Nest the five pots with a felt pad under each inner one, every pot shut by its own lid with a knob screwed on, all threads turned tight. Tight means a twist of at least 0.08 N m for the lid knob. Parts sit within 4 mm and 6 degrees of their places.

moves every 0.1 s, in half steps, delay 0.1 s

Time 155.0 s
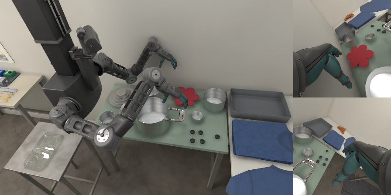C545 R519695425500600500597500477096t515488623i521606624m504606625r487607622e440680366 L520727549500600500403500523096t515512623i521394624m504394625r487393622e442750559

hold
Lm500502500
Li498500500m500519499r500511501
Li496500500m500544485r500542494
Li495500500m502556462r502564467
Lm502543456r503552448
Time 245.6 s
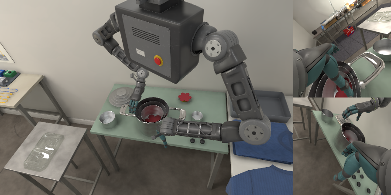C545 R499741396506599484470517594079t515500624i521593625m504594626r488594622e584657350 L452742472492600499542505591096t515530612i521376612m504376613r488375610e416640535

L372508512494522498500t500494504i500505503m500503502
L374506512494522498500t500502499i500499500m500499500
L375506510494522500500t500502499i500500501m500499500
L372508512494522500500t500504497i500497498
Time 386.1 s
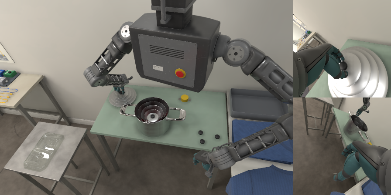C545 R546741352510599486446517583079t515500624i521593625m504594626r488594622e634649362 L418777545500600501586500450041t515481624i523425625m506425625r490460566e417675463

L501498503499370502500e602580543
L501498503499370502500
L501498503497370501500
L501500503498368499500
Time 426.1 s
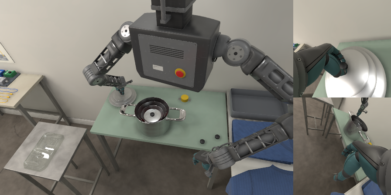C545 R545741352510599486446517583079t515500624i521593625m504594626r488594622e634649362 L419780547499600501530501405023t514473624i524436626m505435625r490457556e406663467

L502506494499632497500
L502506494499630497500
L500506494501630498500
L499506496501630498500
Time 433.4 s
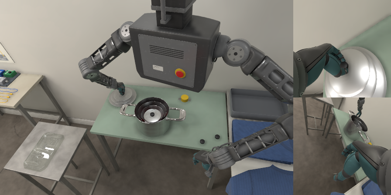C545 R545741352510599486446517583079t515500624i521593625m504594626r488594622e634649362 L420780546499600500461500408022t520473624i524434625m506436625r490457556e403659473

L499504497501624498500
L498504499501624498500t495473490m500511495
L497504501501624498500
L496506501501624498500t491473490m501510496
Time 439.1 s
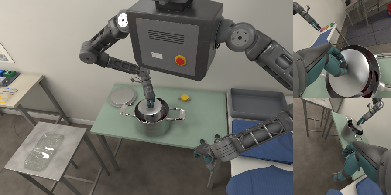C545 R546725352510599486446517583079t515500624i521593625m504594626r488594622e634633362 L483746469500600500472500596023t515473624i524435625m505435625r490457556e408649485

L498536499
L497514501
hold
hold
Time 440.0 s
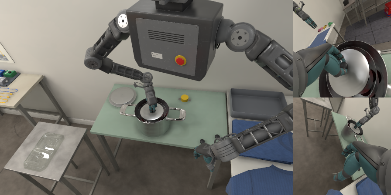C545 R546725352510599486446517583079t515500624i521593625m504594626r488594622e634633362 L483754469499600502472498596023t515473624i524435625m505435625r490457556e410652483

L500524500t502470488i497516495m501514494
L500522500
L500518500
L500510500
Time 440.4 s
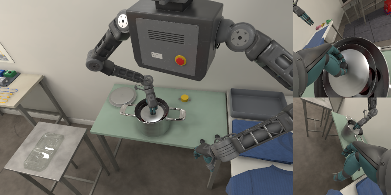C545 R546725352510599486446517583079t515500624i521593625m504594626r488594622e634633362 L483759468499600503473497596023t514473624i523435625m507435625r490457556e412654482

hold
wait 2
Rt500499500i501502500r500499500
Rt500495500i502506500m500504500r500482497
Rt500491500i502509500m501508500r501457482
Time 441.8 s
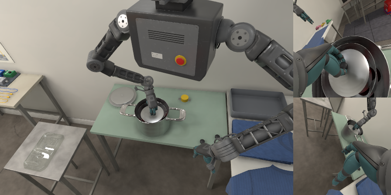C545 R546726353509599486449517585092t515493624i523598627m506601626r490540566e634633362 L483760468499600503472497596024t514473624i523435625m506435625r490457556e413655482

R522558570504554501500t500511500m500489500 L500498500t500503500i500496500m501497500
R527570586506568502500i501493499m500489500 L500490500t500504500i500495500m500495500
R530580596508576502500i501489500m500489500 L499470502t501512500i500487500m500487500r500502504
R532580598508578501500t500502498i500488500m500488499 L497446503t501510500i500490500m500489500r500501505
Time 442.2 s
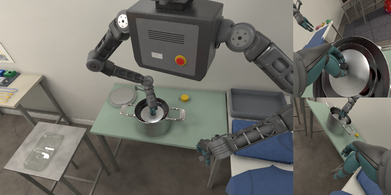C545 R551739369502599487490513599067t515504625i524587625m506587626r490540566e630640363 L483757468499600503472497596035t514479624i524428625m507428625r490457557e411653482

R532580596507578498500t500508499i500495500m500495499 L482428511t501506500i500494500m500494500r500501505
R530580596507578498500t500510500i500496500m500495500 L460424521r500501506
R530580598507576498500t500509500i500495500m500495500r500500499e450560520 L428442540t500499500
R530580598508576496500t500503500i500498500m500498500r500500501e444564524 L403468553r500501504
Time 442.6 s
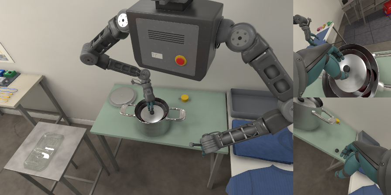C545 R556755389497600492542508590050t515513624i524579625m506579625r490540566e621651365 L476744472499600503472496596048t515485624i524422625m507422625r490459564e403640489

R532580598506576496500t500509499i499495499m500495499r500500499e436564528 L389488563
R530580596506578496500t500501500i500502500m500502500r500500501e430562530 L387494565
R530578596504576495500i500502500 L388494563
R528576591504572495500 L393496560
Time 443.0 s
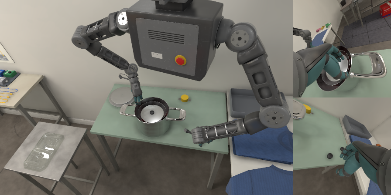C545 R562772408497600498583503556046t515517624i524578625m506578625r490540566e607664371 L453741485499600504472496596047t515484624i524422625m507422625r490459566e399620503

R520562574502558494500t500498500 L411496549499500502500
R515546551501540496500 L436498536
R509526524501520498500 L467498519
hold
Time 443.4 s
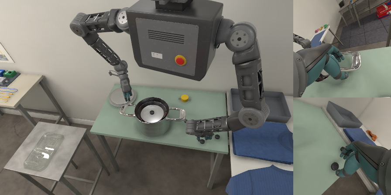C545 R566782420499600500596501528049t515515624i524579625m506579625r490540566e597671378 L439740493498600504472496596047t515484624i524422625m507422625r490459566e400611510

hold
hold
hold
R496518501
R494536500
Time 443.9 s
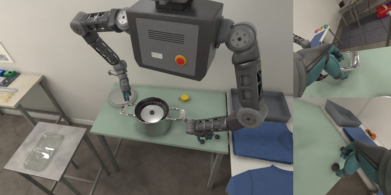C545 R566782420500600500596500528049t515515624i524579625m506579625r490540566e596671378 L439740493498600503473496596047t515484624i524422625m507422625r490459566e400611511

R491544501501500498500
R494538500
R498528499
R500518500
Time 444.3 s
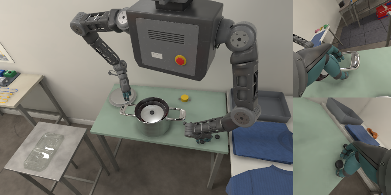C545 R564790420501600500596499528049t515515624i524579625m506579625r490540566e590674382 L439740493498600503473496596047t515484624i524422625m507422625r490459566e400611511

R501510498
hold
R501508498
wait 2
R498502499t500505500i500495500m500496500
R497494501t500511500i500489500m500490500e505502504
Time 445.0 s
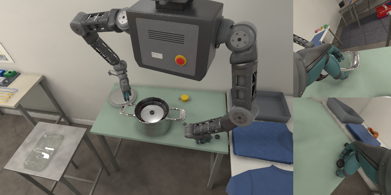C545 R564791420500600500596500528049t515515624i524579625m506579625r490540566e590674382 L439741493498600503473496596047t515484624i524422625m507422625r490459566e400611510

Rt500512500i500488500m500489500
Rt500511500i500488500m500489500 L500500500
Rt500510500i500490500m500489500
Rt501501500i500499500m500499500
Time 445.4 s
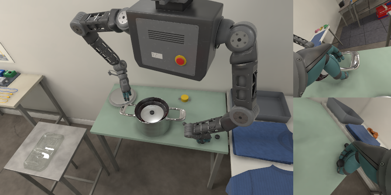C545 R564790420500600500596500528026t515525625i524567626m506567625r490540566e591674383 L439741493498600503473496596047t515484624i524422625m507422625r490459566e400611511

Rt502512496i499496498m500497498r500500498
Rt503522492i498492496m499494495r500500497
R500500500t502524492i498489496m499491496
Rt502523493i498486496m500488496r500500497
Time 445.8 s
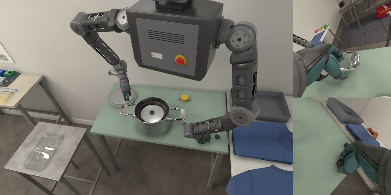C545 R564790420500600500596500528024t516528624i524567625m506567624r490540564e591674383 L439741493498600503473496596047t515484624i524422625m507422625r490459566e400611510

Rm500488496r500500497
hold
Rr500500497
hold
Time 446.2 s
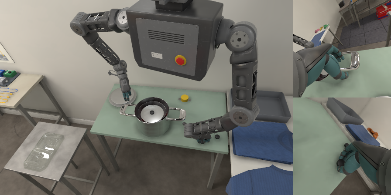C545 R564790420500600500596500528023t515527624i524566625m506566625r490540561e591674383 L439741493498600503473496596047t515484624i524422625m507422625r490459566e400611510

Rt501524492r500501497
R497484501
R491456503
R477424507r500501498
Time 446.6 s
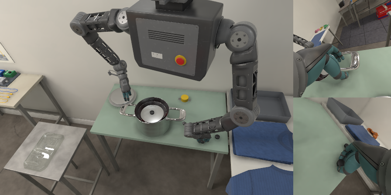C545 R563786420500600500596500528023t515527624i524566625m506566625r490541558e592673381 L439741493498600503473496596047t515484624i524422625m507422625r490459566e400611510

R458398514
R443384522e507484471
R436380524e498490479
R433380525e486494485
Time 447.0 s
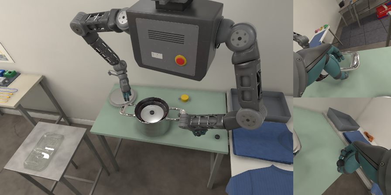C545 R553764424500600500596500528023t515527624i524565625m506566625r490542556e594670375 L439741493498600503473496596047t515484624i524422625m507422625r490459566e400611510

R434380523e477496486
R441394521e473500491
R452416518e471500493
R469446513e471498491
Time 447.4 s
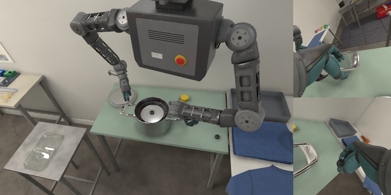C545 R542743428500600500596500528023t515527624i524565625m506566625r490542556e590669372 L439741493498600503473496596047t515484624i524422625m507422625r490459566e400611511

R486474506
hold
hold
hold
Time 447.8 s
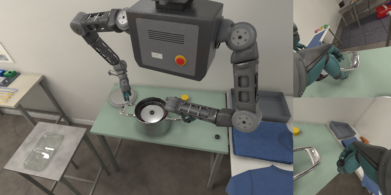C545 R540740428500600500596500528023t515527624i524565625m506566625r490542556e588669371 L439741493498600503473496596047t515484624i524422625m507422625r490459566e400611511

hold
B500500502
B500500506
B500500511
B500501516
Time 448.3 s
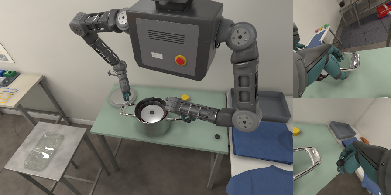C545 R540740429500600500596500529023t515527624i524565625m506566625r490542556e589669372 L438741491498600503471496596047t515484624i524422625m507422625r490459566e399611509

B500501521
R498500499 B499502526
B499502530
B500503535
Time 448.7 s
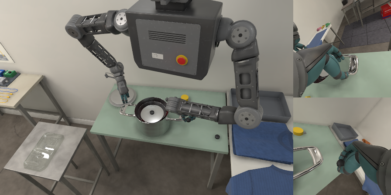C545 R540740430500600500593500536023t515527624i524565625m506566625r490542556e592669377 L434741486498600503465496594047t515484624i524422625m507422625r490459566e394611500

B500503539
B499503543
B499504547
B500505552
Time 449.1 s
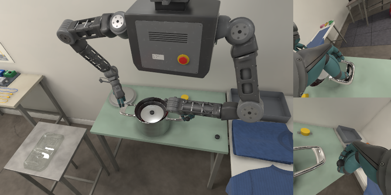C545 R539740432500600500589500547023t515527624i524565625m506566625r490542556e597669386 L427741475498600503454496589047t515484624i524422625m507422625r490459566e386611485

B500506556
B500507560
B500508564
B500509567
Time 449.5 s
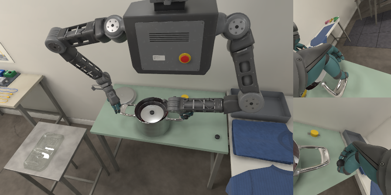C545 R537740436500600500580500560023t515527624i524565625m506566625r490542556e602669400 L419741461497600503440496580047t515484624i524422625m507422625r490459566e377611463

B501509570
B502510573
B502511577
B503513579
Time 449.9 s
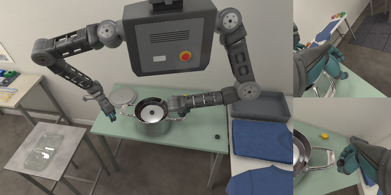C545 R532740442500600500566500575023t515527624i524565625m506566625r490542556e603669419 L413741442497600502425496566047t515484624i524422625m507422625r490459566e370611435

B505514582
B506514584
B506514586
B507515588
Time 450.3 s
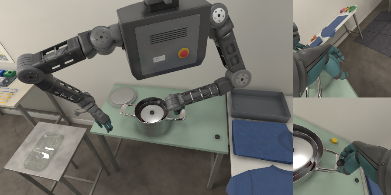C545 R525740447500600500547500588023t515527624i524565625m506566625r490542556e599669442 L408741420496600501412496547047t515484624i524422625m507422625r490459566e368611404

B509515590
B511515592
B512515593
B513515593
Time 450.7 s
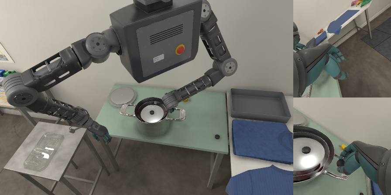C545 R515740453500600500523500597023t515527624i524565625m506566625r490542556e588669467 L409741397496600500403496523047t515484624i524422625m507422625r490459566e374611372

B514514594
B516513594
B517512595
B517512595
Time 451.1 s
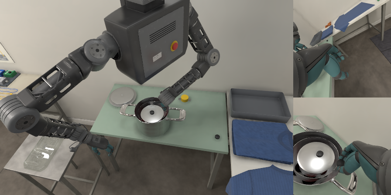C545 R503740459500600500496500600023t515527624i524565625m506566625r490542556e570669491 L416741377496600499400496497047t515484624i524422625m507422625r490459566e389611343

B517510595
B518508594
B519507593
B519506592
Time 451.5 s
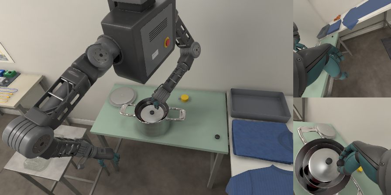C545 R491740463500600500470500596023t515527624i524565625m506566625r490542556e546669512 L428741361497600498404496471047t515484624i524422625m507422625r490459566e410611322

B518505591
B517503590
B516502588
B516501586
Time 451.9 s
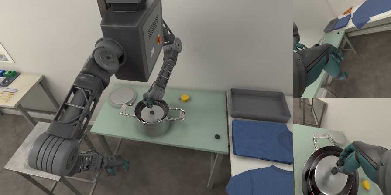C545 R478740466500600500448500585023t515527624i524565625m506566625r490542556e521669527 L443741351497600498415496448047t515484624i524422625m507422625r490459566e436611309

B515500584
B514499581
B513498578
Ri498486496m500490497r500501500 B512498576
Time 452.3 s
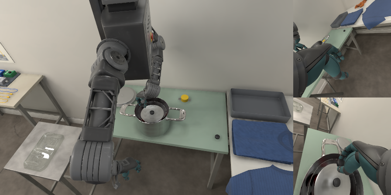C545 R468740467500600500430500571023t515527624i524565625m506566625r490542556e495669536 L460741347498600497429496430047t515484624i524422625m507422625r490459566e463611304

B510498573
B509497570
B508497566
B507497563
